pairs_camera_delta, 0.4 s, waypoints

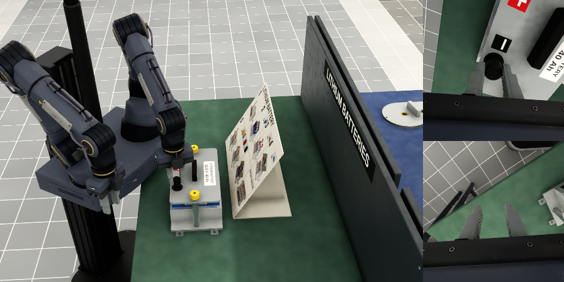R -278 176 1412, 3 80 60, 44 -55 71, 33. L -110 121 1609, 3 80 60, 95 -21 23, 24. Base. Camera 2071, -3 -80 -60

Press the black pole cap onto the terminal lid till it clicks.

R: position x=+0 y=+0 z=+0 | L: position x=+1 y=+8 z=+5 rotation rx=-0.2 ry=+0.0 rz=+0.1 grip=-24 | base forward=+0 left=+0 turn_left=+0.0
